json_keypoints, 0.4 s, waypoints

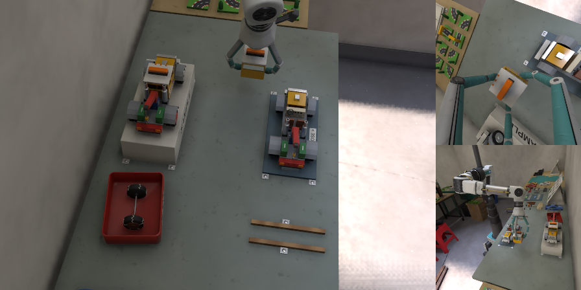R 640 -384 113, 10 -37 -92, -23 89 -39, 58, tips 0 -32 198, 32 19 199, -32 18 199. Camera 372 553 1016, 22 -58 -79, -92 -39 3
{"arm": {"points": [627.6, -338.8, 223.5, 648.7, -418.3, 127.8, 630.7, -348.8, 97.8], "thumb": [0.0, -32.0, 198.0], "index": [31.6, 18.9, 199.2], "middle": [-32.2, 18.5, 199.2]}}

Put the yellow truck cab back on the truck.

{"arm": {"points": [530.2, -283.5, 227.1, 549.3, -355.2, 127.7, 534.1, -299.2, 104.1], "thumb": [0.0, -21.2, 196.1], "index": [3.8, 10.4, 192.1], "middle": [-3.3, 10.8, 192.2]}}
